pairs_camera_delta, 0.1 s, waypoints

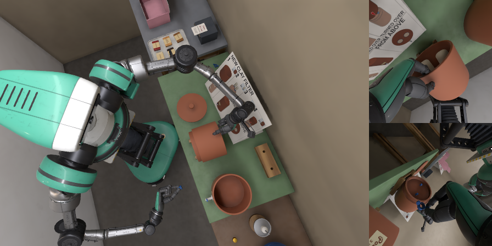R -37 331 1009, 88 -47 0, -43 -80 42, 0, tips 15 39 124, 16 52 126, 6 45 62, -10 43 56, -22 42 51. L 150 52 985, -81 44 39, -47 -7 -88, 0, tips 16 -47 121, 24 -62 126, 12 -62 127, -10 -43 56, -22 -42 51. Base. Camera 1191, -9 -23 -97

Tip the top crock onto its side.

R: position x=+0 y=-1 z=-1 rotation rx=-0.3 ry=-0.4 rz=-0.2 thumb thumb_x=+2 thumb_y=+11 thumb_z=-4 index index_x=+2 index_y=-12 index_z=-4 middle middle_x=+0 middle_y=+0 middle_z=+0 ring ring_x=+0 ring_y=+0 ring_z=+0 little little_x=+0 little_y=+0 little_z=+0 | L: position x=-3 y=+0 z=+9 rotation rx=+0.1 ry=+0.5 rz=+0.1 thumb thumb_x=+0 thumb_y=+1 thumb_z=+0 index index_x=+0 index_y=-1 index_z=+0 middle middle_x=+0 middle_y=-1 middle_z=+0 ring ring_x=+0 ring_y=+1 ring_z=+1 little little_x=+0 little_y=+0 little_z=+0 | base forward=+0 left=+0 turn_left=-0.1
